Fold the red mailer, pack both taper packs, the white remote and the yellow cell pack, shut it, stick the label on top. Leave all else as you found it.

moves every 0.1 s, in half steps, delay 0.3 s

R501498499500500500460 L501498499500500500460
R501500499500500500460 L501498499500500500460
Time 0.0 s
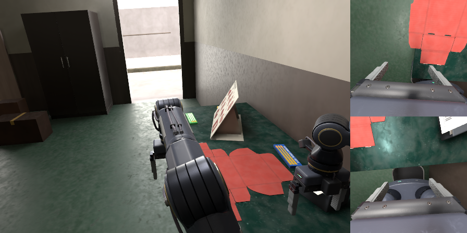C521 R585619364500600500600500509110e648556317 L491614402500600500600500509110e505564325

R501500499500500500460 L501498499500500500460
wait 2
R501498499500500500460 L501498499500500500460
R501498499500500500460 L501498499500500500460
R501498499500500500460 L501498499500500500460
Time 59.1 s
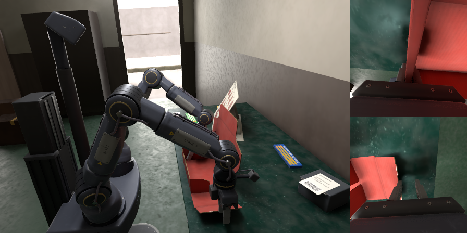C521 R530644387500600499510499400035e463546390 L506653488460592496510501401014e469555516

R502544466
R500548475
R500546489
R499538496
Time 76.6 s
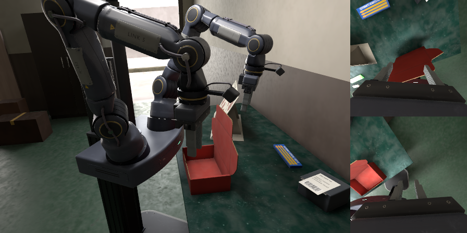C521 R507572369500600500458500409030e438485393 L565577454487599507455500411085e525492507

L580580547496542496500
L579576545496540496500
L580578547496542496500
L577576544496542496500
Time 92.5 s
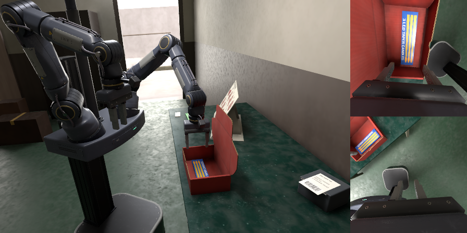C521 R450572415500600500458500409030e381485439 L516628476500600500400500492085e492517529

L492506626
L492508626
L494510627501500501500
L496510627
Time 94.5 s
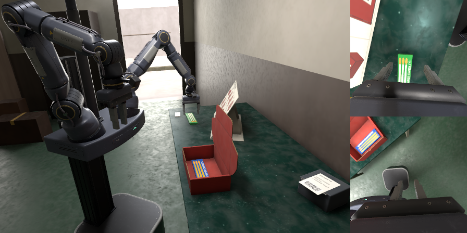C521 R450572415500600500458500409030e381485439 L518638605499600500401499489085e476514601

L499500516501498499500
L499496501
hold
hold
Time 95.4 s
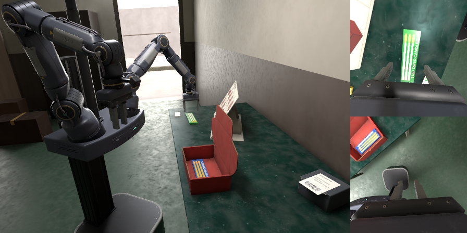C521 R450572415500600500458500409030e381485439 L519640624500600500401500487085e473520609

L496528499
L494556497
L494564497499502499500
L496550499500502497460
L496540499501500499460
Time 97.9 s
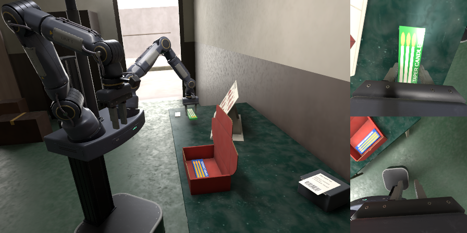C521 R450572415500600500458500409030e381485439 L518645618500600500401500488053e476521608

L491478377
L492478376503502500500
L492478378
L494478377e515482439
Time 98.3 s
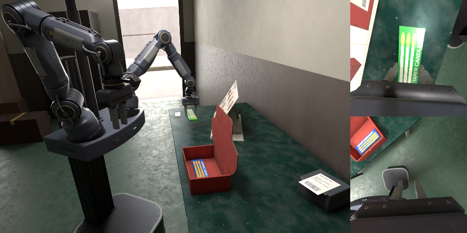C521 R450572415500600500458500409030e381485439 L517639595498600500401498489053e478512596

L494480380501502499500e515486442
L494480380
L494480377503502500500
L495480376
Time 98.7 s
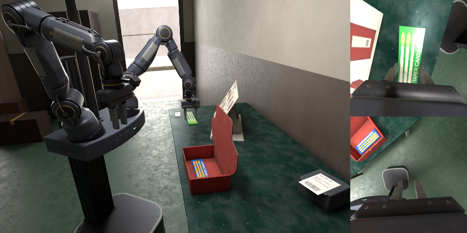C521 R450572415500600500458500409030e381485439 L515634570498600502401499490053e481507583

L498480378501500499500
L498480381
L498482378
L499482377501502499500
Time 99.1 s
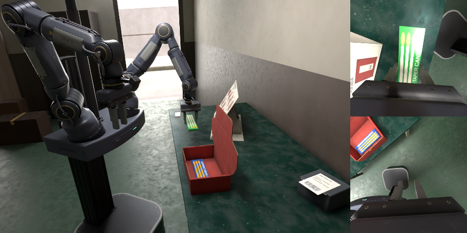C521 R450572415500600500458500409030e381485439 L514631545499600504400499492053e484505569

L501486378
L502486377
L505490377499500499500
L508494380
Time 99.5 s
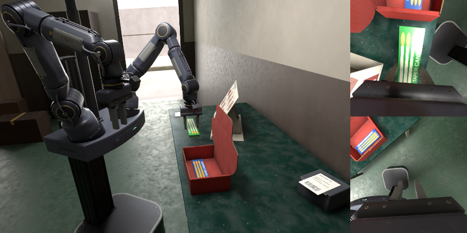C521 R450572415500600500458500409030e381485439 L514627520500600505400500492053e486505554

L511500377496500499500
L514504377
L514510380494500500500
L514514382494498500500
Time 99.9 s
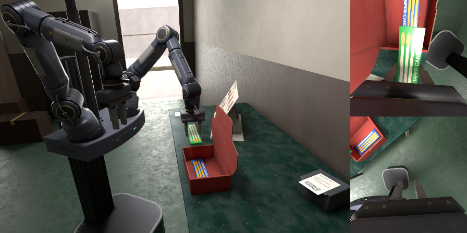C521 R450572415500600500458500409030e381485439 L515625495500600505400501492053e489510539

L514516397493498499500
L513516421
L508510455
hold
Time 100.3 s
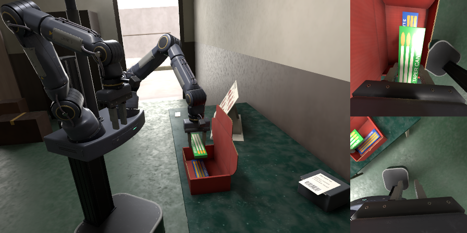C521 R450572415500600500458500409030e381485439 L517627469500600502400500491053e491520523

hold
hold
hold
hold
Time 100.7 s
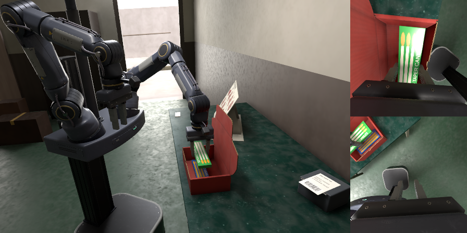C521 R450572415500600500458500409030e381485439 L519630458500600500400501491053e491526516

L499498504
L500498506
hold
hold
hold
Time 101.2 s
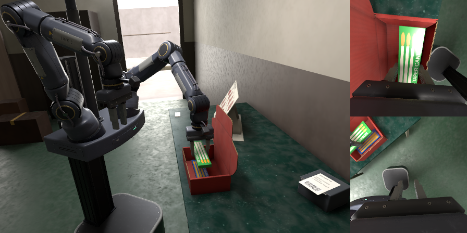C521 R450572415500600500458500409030e381485439 L519630458501600500400501491053e491526516

L499532501
L499564501
L499580501
L500570500
L500556503
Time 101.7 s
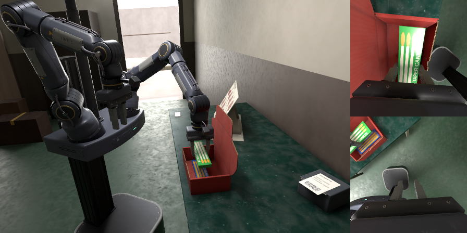C521 R450572415500600500458500409030e381485439 L519632458501600500400501491053e491527516

L500538503
L499526501
L499518501500500500514
L499510501
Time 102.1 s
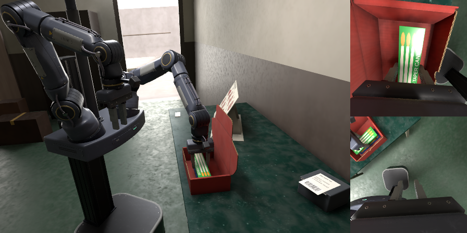C521 R450572415500600500458500409030e381485439 L519647458500600500400500491053e494536512

hold
hold
hold
hold
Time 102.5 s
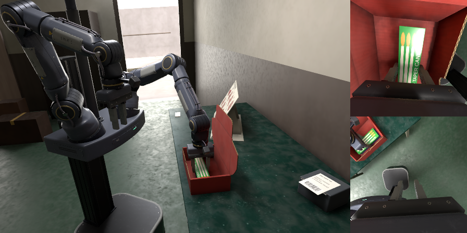C521 R450572415500600500458500409030e381485439 L519651458500600500400500491053e494540511

hold
hold
L499456501
L499414504
L497394517
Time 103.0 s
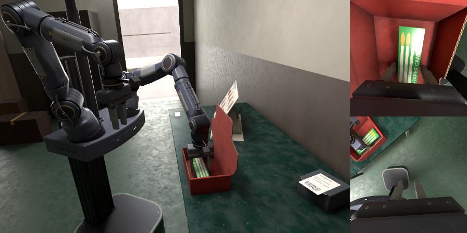C521 R450572415500600500458500409030e381485439 L519651458500600500400500491067e494539511

L494408541500500500503
L490434577499502501500
L486460606500502503500
L484482623500502503500e501452590
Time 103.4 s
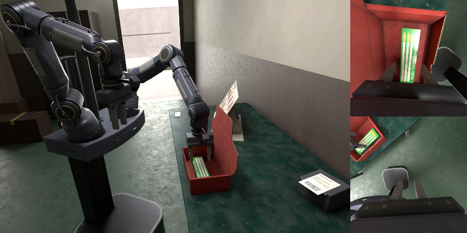C521 R450572415500600500458500409030e381485439 L519636460501600500400501491067e492530515

L482492625500502503500
L481500623501502504500
L481502623501502504500
L482504625500502503500
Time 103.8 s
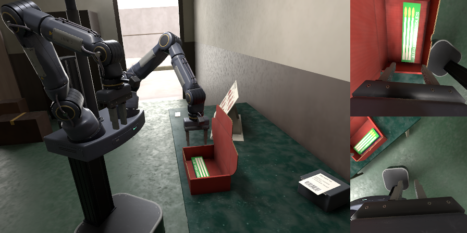C521 R450572415500600500458500409030e381485439 L516628482500600499400500492070e491516531

L482506625500502503500
L481508626500502503500
L482508622500502503500
L481508623501502504500
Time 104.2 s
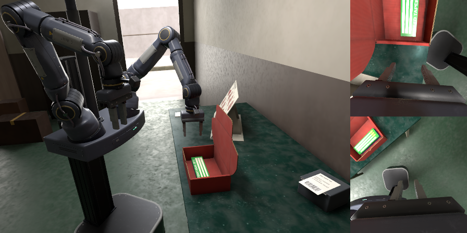C521 R450572415500600500458500409030e381485439 L513629507497600499400497494070e490510547

L481510623501502504500
L481510626500502503500
L481510623500502503500
L479508625500502503500
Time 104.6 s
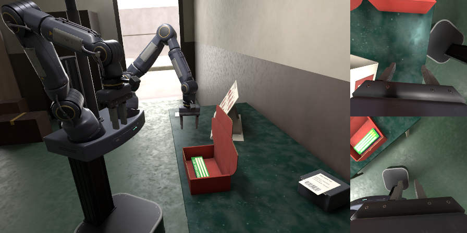C521 R450572415500600500458500409030e381485439 L510631532495600500400495495070e487506563

L479508625
L479508622500502500500
L479508622
L481508621501502501500
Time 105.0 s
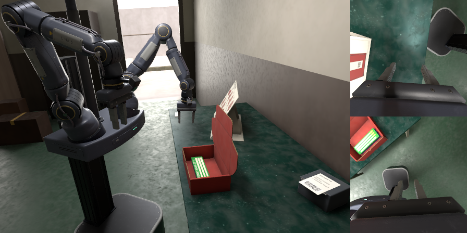C521 R450572415500600500458500409030e381485439 L507633558493600499400493497070e482505578

L482508622500504500500
L479508625
L478506621501502499500
L479506622501502499500
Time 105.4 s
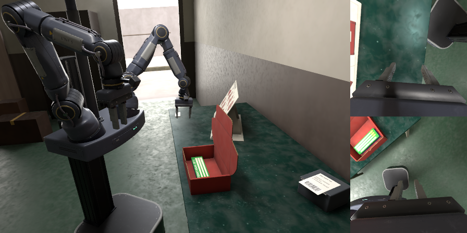C521 R450572415500600500458500409030e381485439 L503635583492600499400492499070e475506590

L479508625500502497500
L479508622501502496500
L478508623500502494500
L479508619500502494500
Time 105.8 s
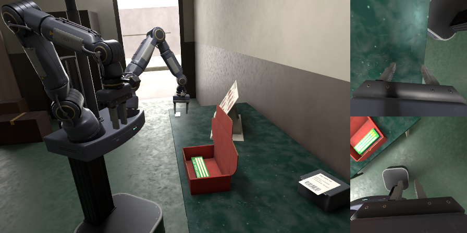C521 R450572415500600500458500409030e381485439 L500637608493600499400493500070e469508601

L479508619501502493500
L482508605501502493500
L484508585501502493500
L491504550
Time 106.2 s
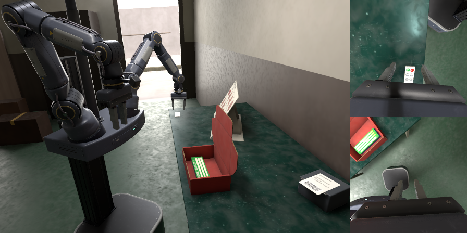C521 R450572415500600500458500409030e381485439 L496639633497600499400497502070e462514612

L496500518
hold
hold
hold
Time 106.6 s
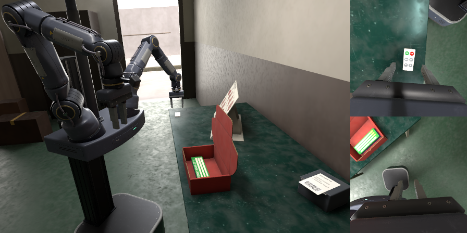C521 R450572415500600500458500409030e381485439 L494640648500600499400500503070e457519619

hold
L497498497
L497498494
hold
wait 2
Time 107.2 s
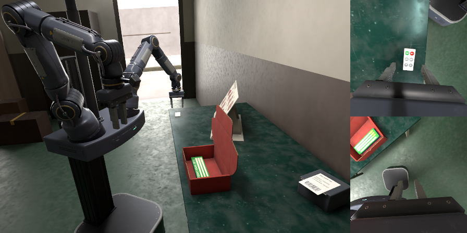C521 R450572415500600500458500409030e381485439 L494640648500600499400500503070e457519619

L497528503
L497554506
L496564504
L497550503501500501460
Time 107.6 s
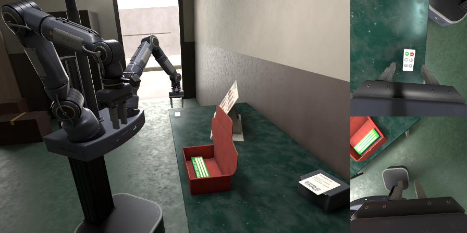C521 R450572415500600500458500409030e381485439 L494640648500600499400500503070e457519619

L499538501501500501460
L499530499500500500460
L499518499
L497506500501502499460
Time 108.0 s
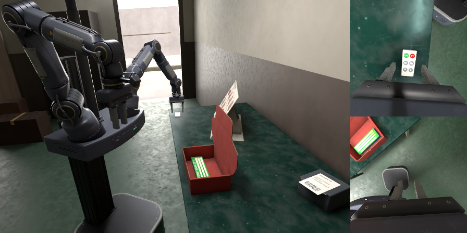C521 R450572415500600500458500409030e381485439 L494651649500600500400500503070e460527623

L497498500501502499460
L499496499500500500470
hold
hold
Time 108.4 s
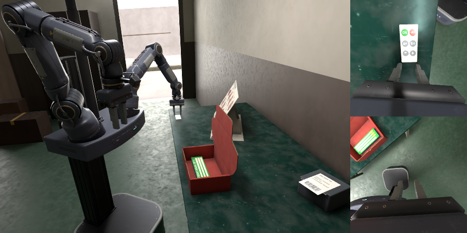C521 R450572415500600500458500409030e381485439 L494656649500600500400500503030e461531624

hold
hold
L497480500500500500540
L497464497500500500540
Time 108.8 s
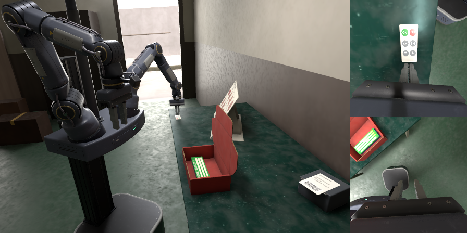C521 R450572415500600500458500409030e381485439 L494656649500600500400500503000e461531624

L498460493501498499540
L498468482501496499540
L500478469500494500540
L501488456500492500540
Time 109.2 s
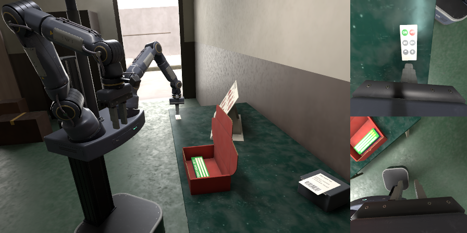C521 R450572415500600500458500409030e381485439 L494652649500600500400500503000e460528623

L501496450500490500540
L501500450500488500528
L499506458500490500500
L500512469500494500500
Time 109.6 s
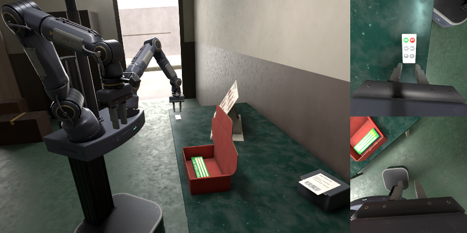C521 R450572415500600500458500409030e381485439 L494648643500600500400500499042e461523619

L500520483500496500500
L498526493500498500460
L499528499500500500460
L499528499500500500460
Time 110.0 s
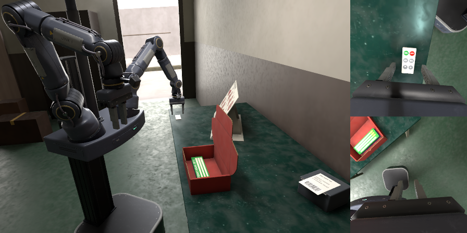C521 R450572415500600500458500409030e381485439 L494649635500600500400500492070e464521616

L499518499500500500460
L497506500501500499460
L497500500501500499490
L497500500500500500490
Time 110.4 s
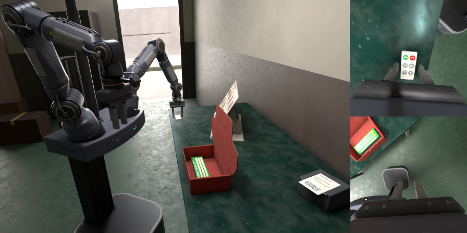C521 R450572415500600500458500409030e381485439 L494655634500600500400500491046e467525618

L497500500500500500490
hold
hold
L497500500500500500500
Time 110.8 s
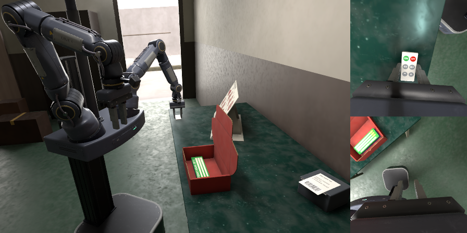C521 R450572415500600500458500409030e381485439 L495656634500600500400500491039e467526618

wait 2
L497472500
L499446496
L501434473500500503500
L506440442499500507500
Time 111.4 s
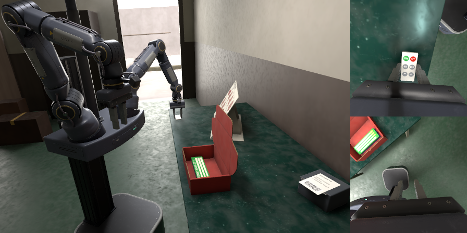C521 R450572415500600500458500409030e381485439 L494656634500600500400500491039e467526618

L513452409499500507500
L517466388500500506500
L519474377499500504500
L519476374499500504500
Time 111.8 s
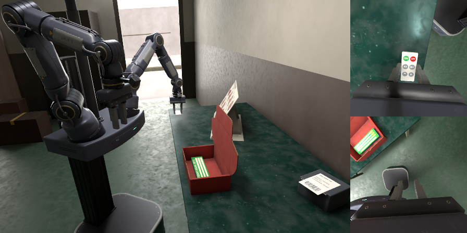C521 R450572415500600500458500409030e381485439 L496644626497600500400497491039e465516612

L521478370
L518480372
L518480372
L518482372
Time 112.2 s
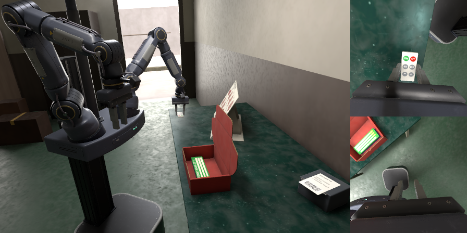C521 R450572415500600500458500409030e381485439 L499638601494600500401494491039e471508599

L518482375
L516484374
L518484370
L516484371500500497500
